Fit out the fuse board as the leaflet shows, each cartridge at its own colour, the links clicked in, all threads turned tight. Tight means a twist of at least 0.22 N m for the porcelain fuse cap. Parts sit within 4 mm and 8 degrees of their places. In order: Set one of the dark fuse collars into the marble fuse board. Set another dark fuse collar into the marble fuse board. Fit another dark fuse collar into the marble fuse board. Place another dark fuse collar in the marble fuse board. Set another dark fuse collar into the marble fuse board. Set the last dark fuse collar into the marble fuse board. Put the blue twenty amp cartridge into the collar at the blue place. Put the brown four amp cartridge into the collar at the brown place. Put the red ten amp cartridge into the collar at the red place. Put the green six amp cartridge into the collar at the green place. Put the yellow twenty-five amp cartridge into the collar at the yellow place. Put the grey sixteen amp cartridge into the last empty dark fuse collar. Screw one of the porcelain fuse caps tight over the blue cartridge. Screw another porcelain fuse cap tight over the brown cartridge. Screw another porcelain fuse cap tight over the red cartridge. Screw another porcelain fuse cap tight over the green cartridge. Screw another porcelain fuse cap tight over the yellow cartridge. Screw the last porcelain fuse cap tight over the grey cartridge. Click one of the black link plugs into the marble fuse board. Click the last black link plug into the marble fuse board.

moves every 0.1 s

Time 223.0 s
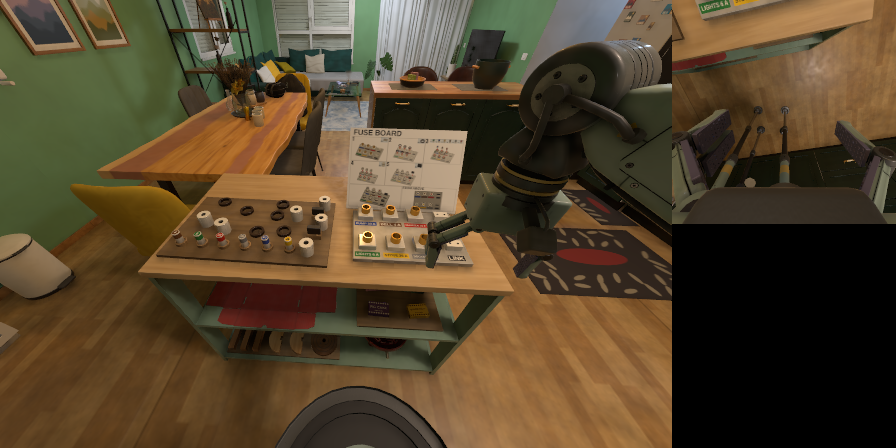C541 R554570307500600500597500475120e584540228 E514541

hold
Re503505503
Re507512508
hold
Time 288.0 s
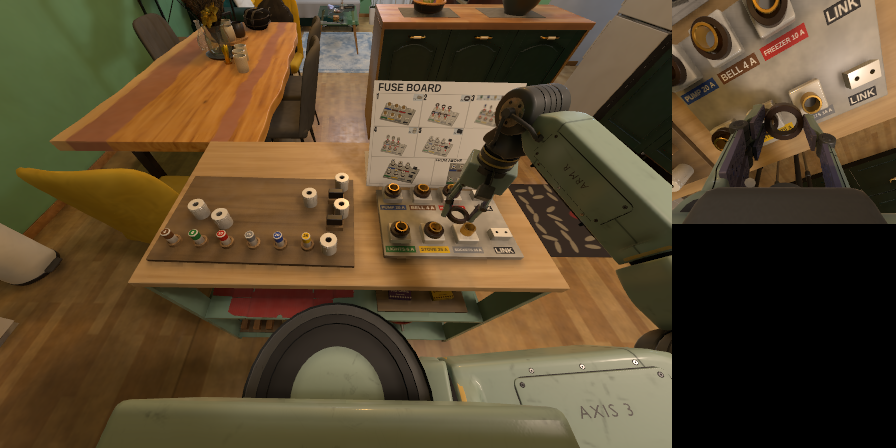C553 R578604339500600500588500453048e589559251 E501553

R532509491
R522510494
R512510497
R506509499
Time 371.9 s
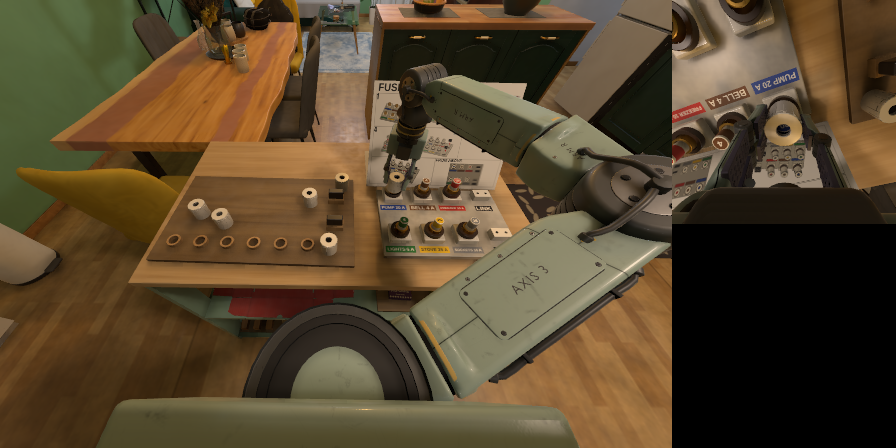C553 R543609374500600500410500544041e576545289 E501553

R501501499500562500500e501501499
R501501499500562500500
R501501499500561500500e500499499
R500501499500561500500e502503499
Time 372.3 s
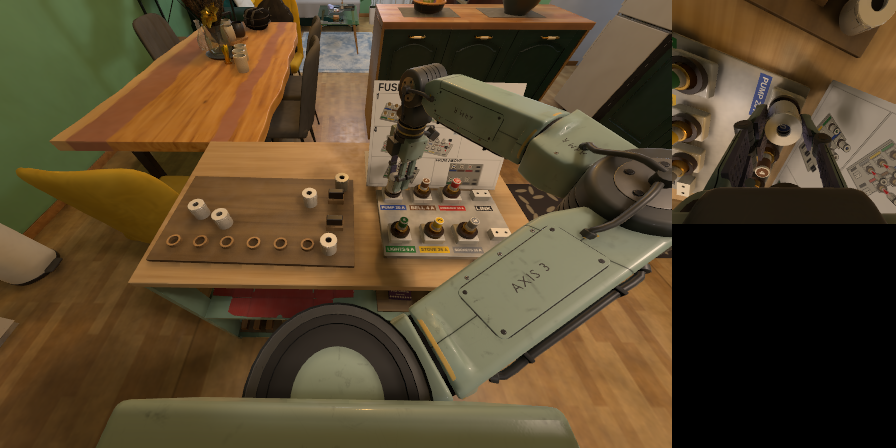C553 R544609374500600500476500597041e576543289 E501553

R500501499500561500500
R500501499500558500500
R500501499500537500500e499495498
R500500499500514500500
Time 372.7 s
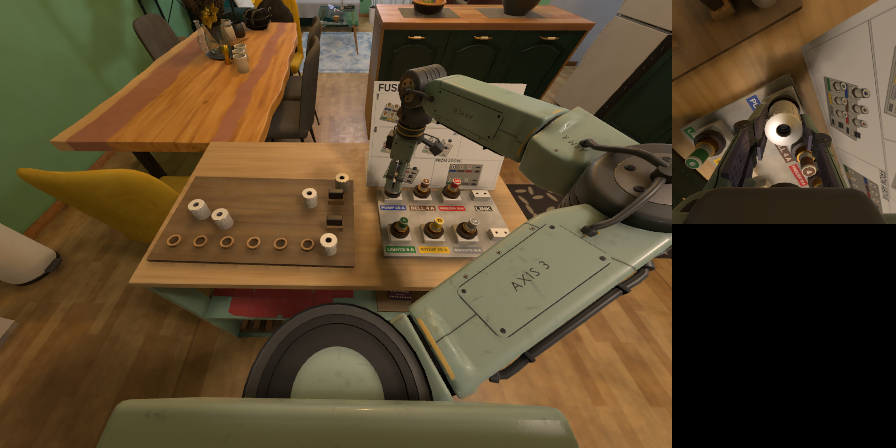C553 R544609374500600500548500588041e575542289 E501553

hold
hold
R500500499500494500510
R500500499500485500509
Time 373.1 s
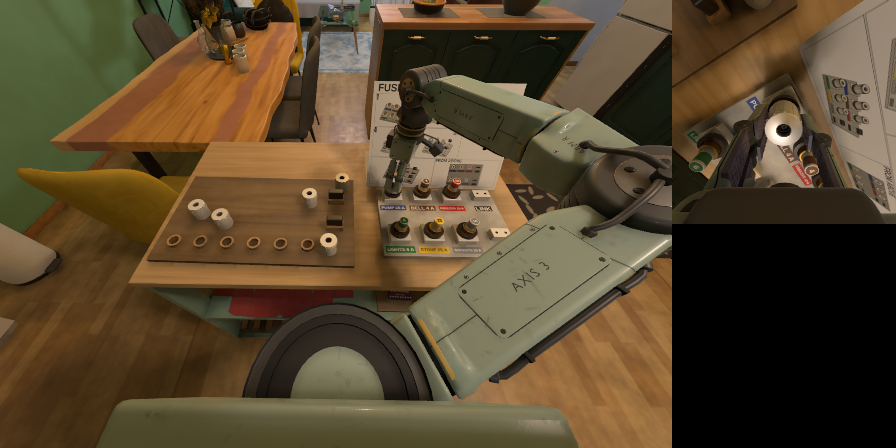C553 R544610373500600500548500588043e575543289 E501553

R500500500500467500500
R500500501500450500500
R500500501500442500500
R500500500500440500500
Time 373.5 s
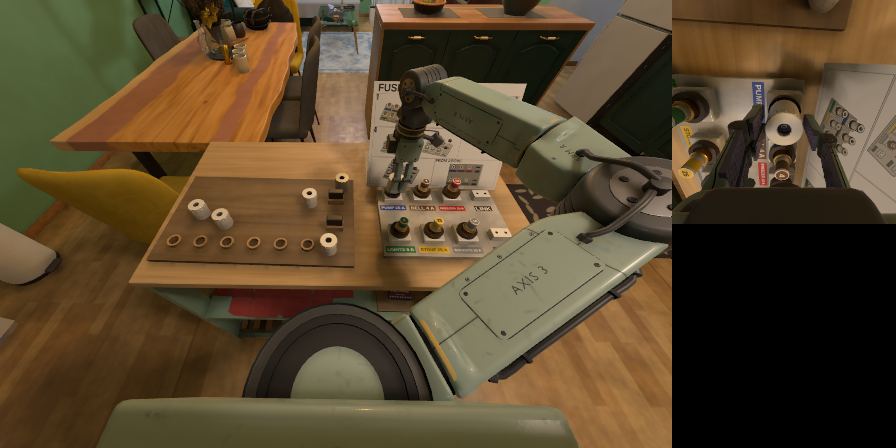C553 R544610373500600500499500600050e577547289 E501553

R500500500500440500500
R500500499500440500500
R500500500500439500500
R500501500500439500500
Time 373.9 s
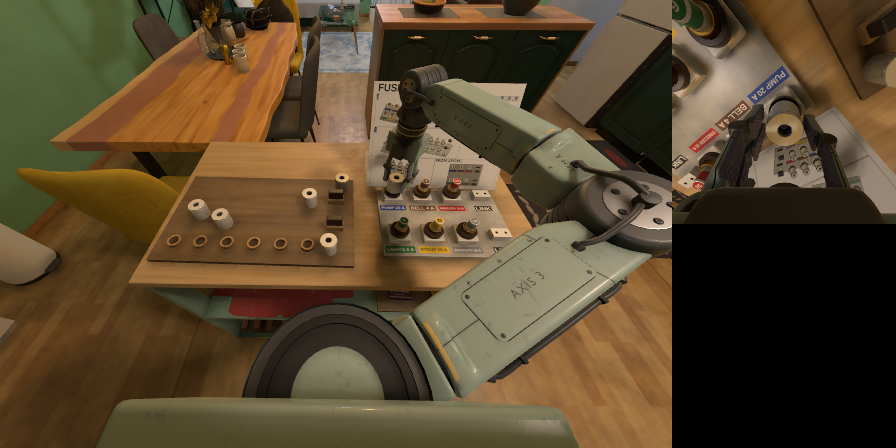C553 R544609373500600500417500556050e578551290 E501553

R499501500500439500500
R500500500500439500500
R500500500500440500500e502513502
R500500500500440500500
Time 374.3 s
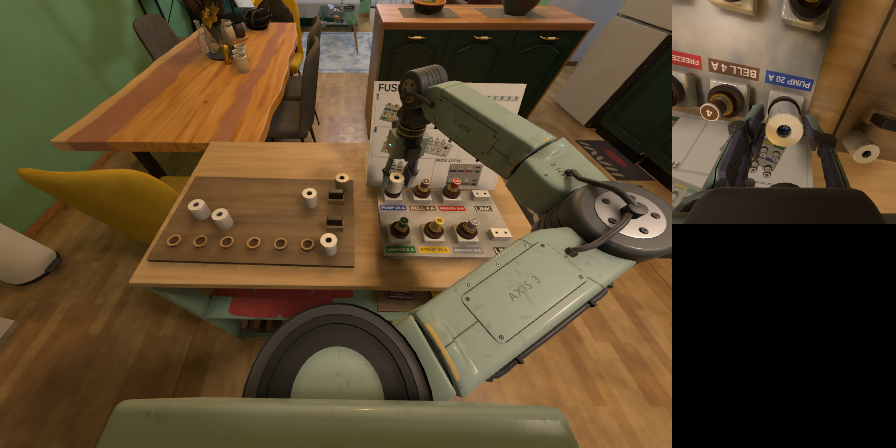C553 R544609373500600500404500473050e579556290 E501553

R500500500500439500500
R500500500500439500500
R500500500500441500500
R500500500500440500500
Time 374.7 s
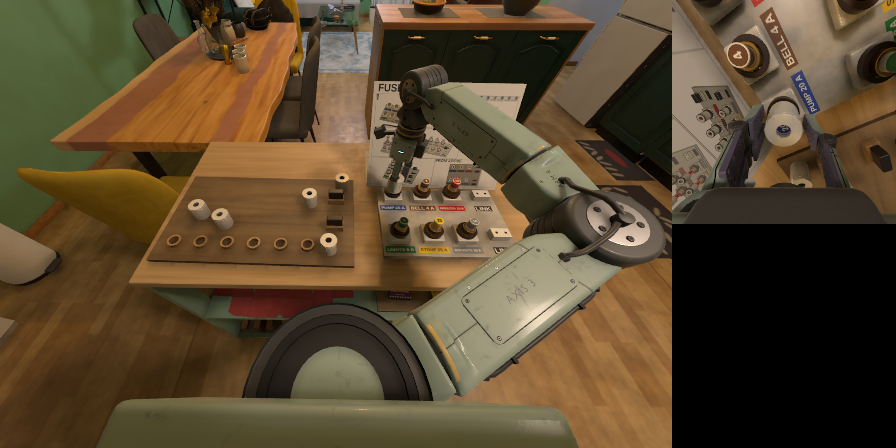C553 R544610373500600500458500409050e579560291 E501553

R500500500500439500500
R500500500500439500500
R500500500500440500500
R500500500500439500500
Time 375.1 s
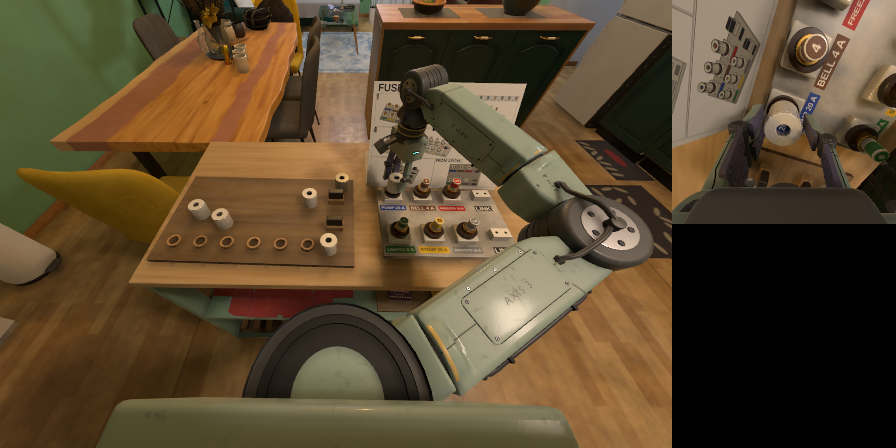C553 R544609373500600500542500409050e580562291 E501553

R500500500500439500500
R500500500500443500500
R500500500500463500500
hold
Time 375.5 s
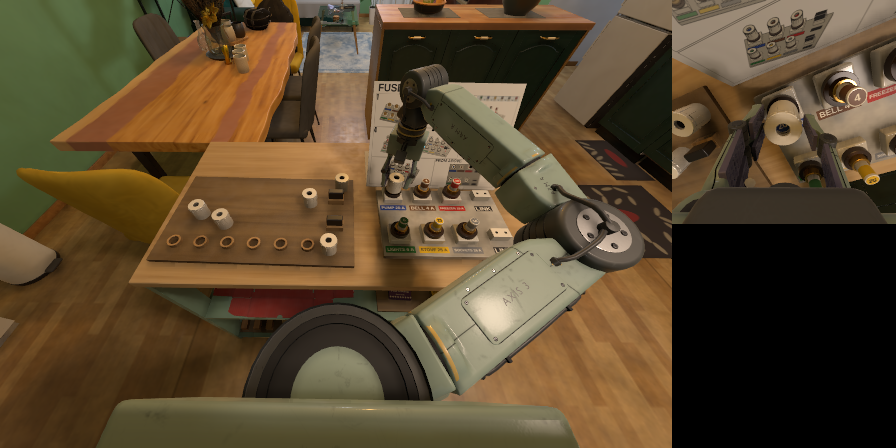C553 R544609373500600500591500458050e580564292 E501553

hold
hold
R500500500500506500487
R500500500500514500500
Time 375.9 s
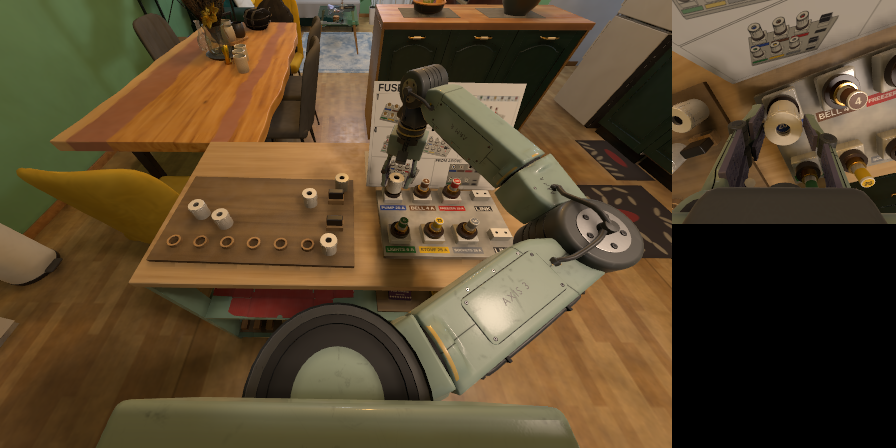C553 R544609373500600500592500461050e580564292 E501553

R500500500500532500500
R500501500500549500500e500500500
R500501500500560499500
R500501500500560500500
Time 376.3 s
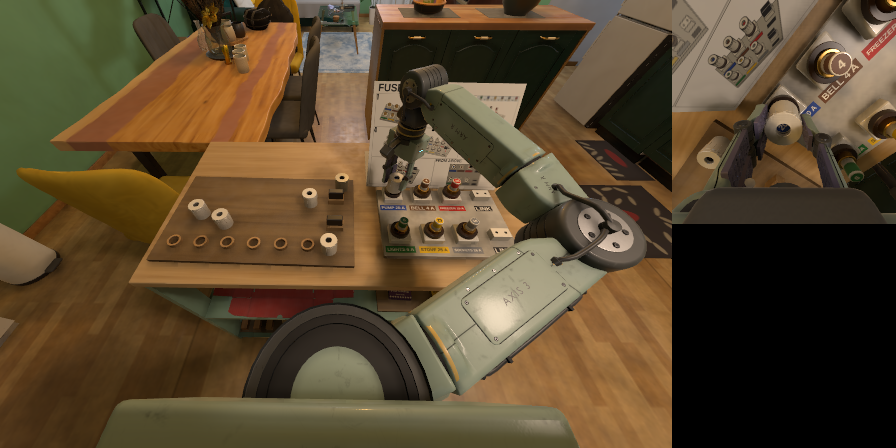C553 R544609373500600500552500415041e580563292 E501553

R500501500500560500494
R501501500500561500500
R501501500500561500500
R501501500499562500500
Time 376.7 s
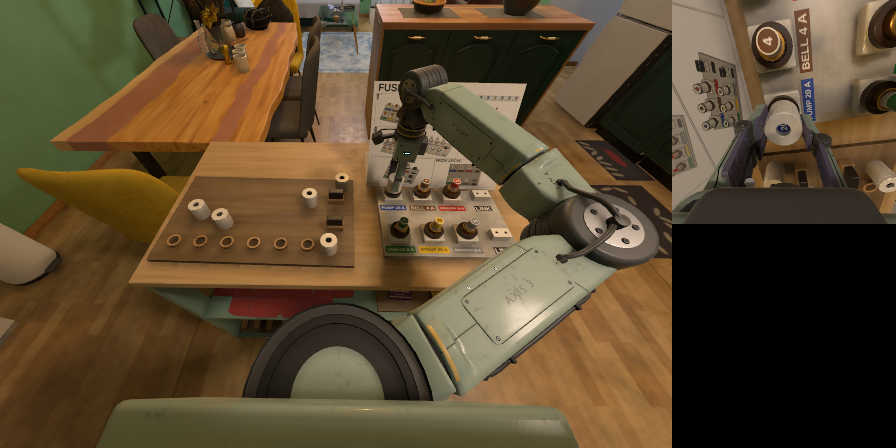C553 R543610373500600500471500404041e579560291 E501553

R501501500499562500500
R501501500500560500500
R501501500500561500500
R501501500499562500500
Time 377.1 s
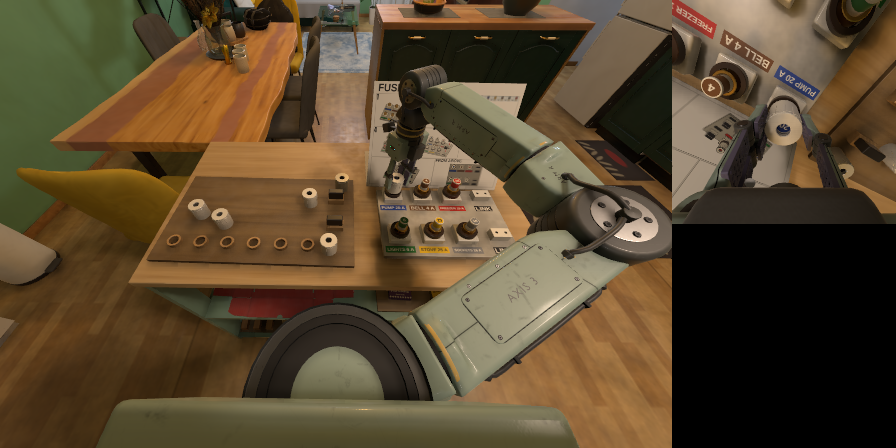C553 R543610374500600500408500461041e579557291 E501553

R501501499500561500500
R501501499500562500500
R501501499500560501500e499494499
R501501499500561501500
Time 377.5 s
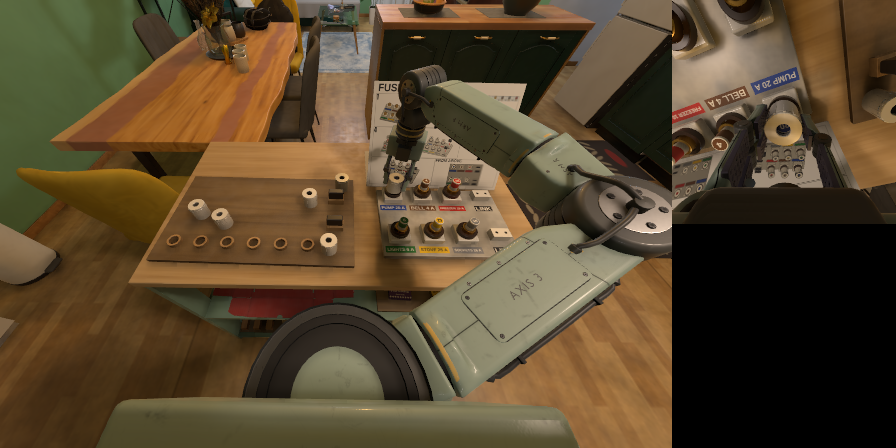C553 R543610374500600501406500535041e578553290 E501553

R501501499500561501500
R500501499500561501500
R500501499500561501500
R500501499500561501500
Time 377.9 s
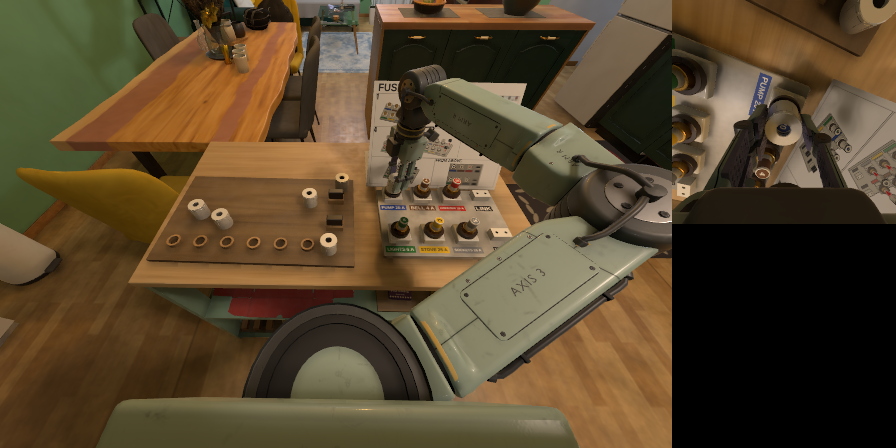C553 R544610374501600500477500597041e577548290 E501553

R500501499500560501500
R500501499500556500500
R500500499500537500500
hold
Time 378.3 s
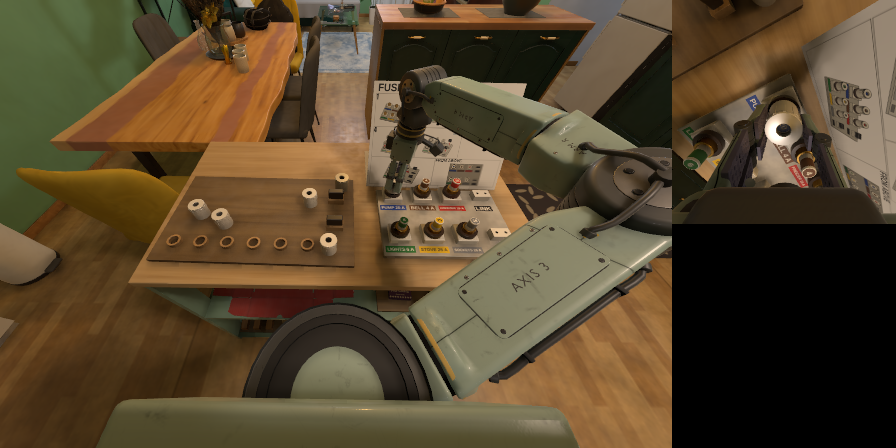C553 R544610373500600500548500588041e576543289 E501553

hold
R500500499500500500500
hold
R500500499500499500510
R500500500500494500509
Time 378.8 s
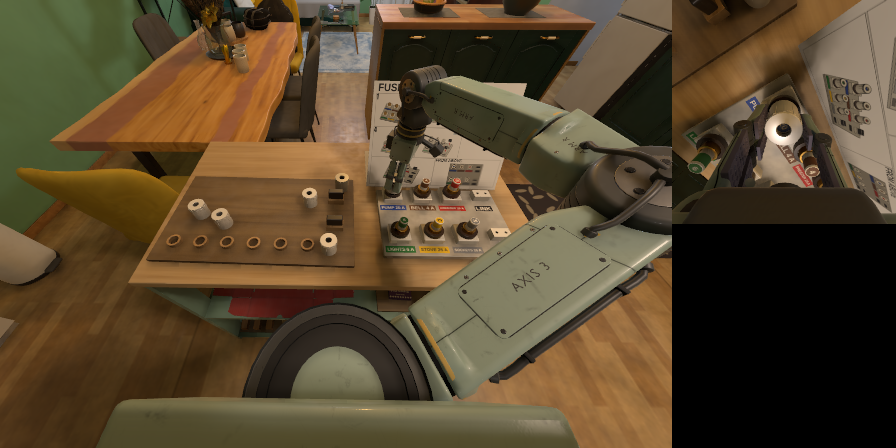C553 R544610373500600500549500587044e575543289 E501553

R500500500500486500500
R500500500500468500500
R499500500500450500500e505515501
R499500500500441500500
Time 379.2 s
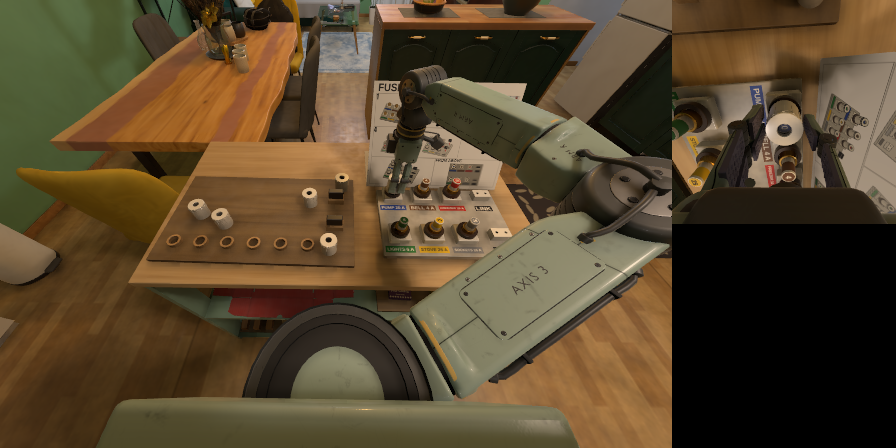C553 R544610373500600500499500600050e577546289 E501553

R500500500500439500500
R501500500500440500500
R500500500500439500500
R500500500500439500500
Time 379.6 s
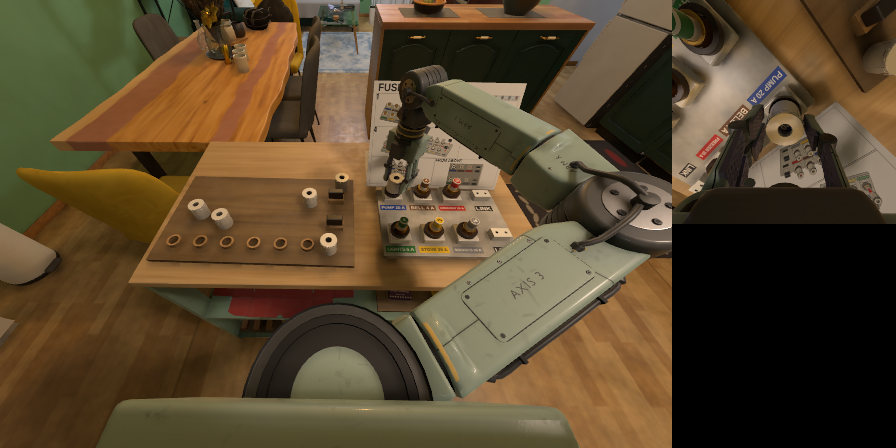C553 R544610373500600500424500565050e578551290 E501553

R499501500500440500500
R500500500500438500500
R500500500500439500500
R500500500500439500500
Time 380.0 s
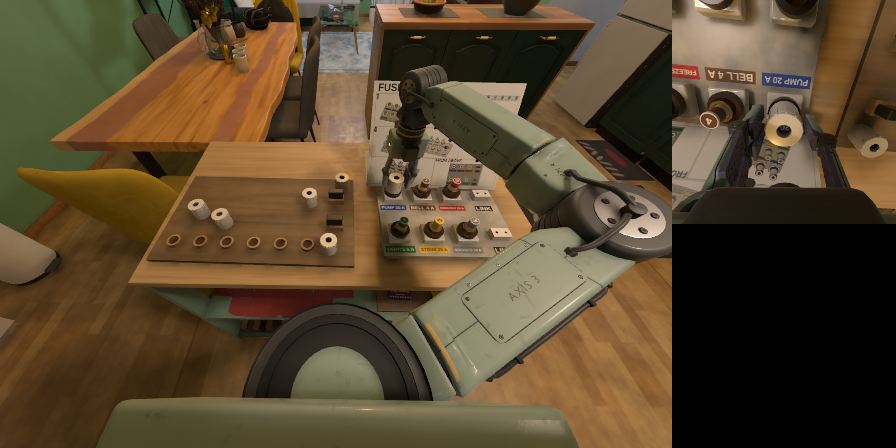C553 R544610373500600500401500483050e579555290 E501553

R500500500500440500500
R500501500500440500500
R500500501500440500500
R500500500500438500500
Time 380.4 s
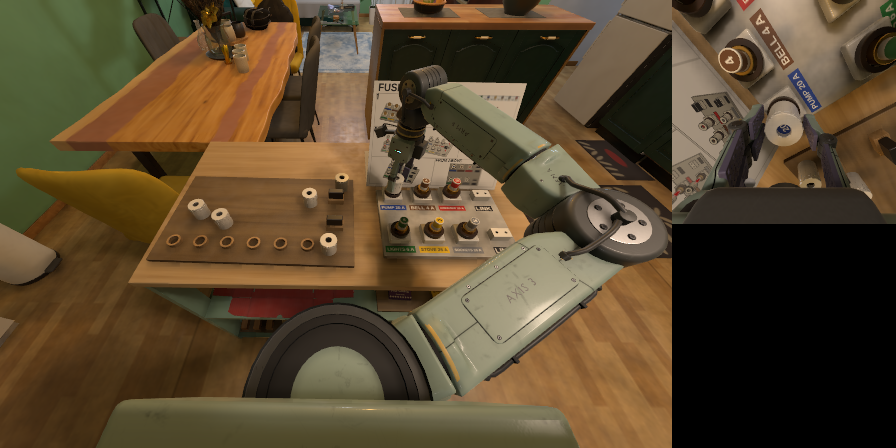C553 R544610373500600500448500415050e579559291 E501553

R500500500500439500500
R500500500500438500500
R500500500500439500500
R500500500500440500500
